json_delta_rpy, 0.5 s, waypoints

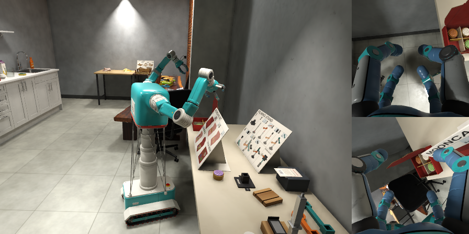R 369 -451 392, 61 45 -65, -79 39 -47, 84, tips 0 -49 123, 49 0 123, 0 49 123, -49 0 123. L 432 291 438, 64 -30 -71, 16 -85 50, 35, tips 0 24 123, 24 0 123, 0 -24 123, -24 0 123. Base. Camera -332 -1709 700, 30 90 -32, 95 -31 3

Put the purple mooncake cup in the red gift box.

{"right": {"position": {"x": -19.6, "y": -118.5, "z": -40.9}, "rotation": {"roll": 4.2, "pitch": 17.9, "yaw": -26.3}, "thumb": {"thumb_x": 0.0, "thumb_y": -0.2, "thumb_z": 0.0}, "index": {"index_x": 0.1, "index_y": 0.0, "index_z": -0.2}, "middle": {"middle_x": 0.0, "middle_y": 0.5, "middle_z": -0.1}, "ring": {"ring_x": -0.1, "ring_y": 0.0, "ring_z": -0.2}}, "left": {"position": {"x": 0.1, "y": 0.4, "z": 0.0}, "thumb": {"thumb_x": 0.0, "thumb_y": -0.3, "thumb_z": 0.2}, "index": {"index_x": 0.3, "index_y": 0.0, "index_z": 0.1}, "middle": {"middle_x": 0.0, "middle_y": 0.1, "middle_z": 0.0}, "ring": {"ring_x": -0.3, "ring_y": 0.0, "ring_z": 0.1}}, "base": {"forward": 0.1, "left": 0.0, "turn_left": 0.0}}
